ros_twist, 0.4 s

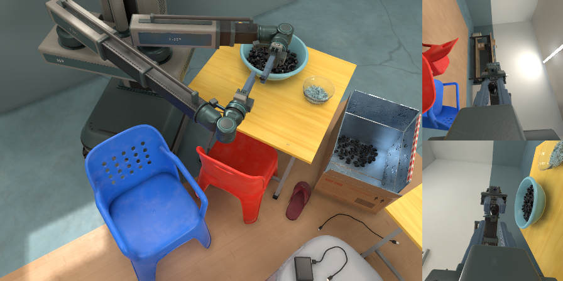R 188 587 807, -99 16 0, 0 0 -100, 26. L 174 624 806, 99 -15 0, 0 -1 100, 16. Camera 1040 642 1693, -54 -12 -84, -25 97 2

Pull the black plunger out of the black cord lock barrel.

right_twist: {linear: {x: -0.014, y: 0.001, z: 0.001}, angular: {x: 0.00, y: 0.00, z: 0.01}}
right_gripper: {position: 0.026}
left_twist: {linear: {x: 0.001, y: -0.001, z: 0.002}, angular: {x: 0.00, y: 0.00, z: 0.00}}
left_gripper: {position: 0.009}
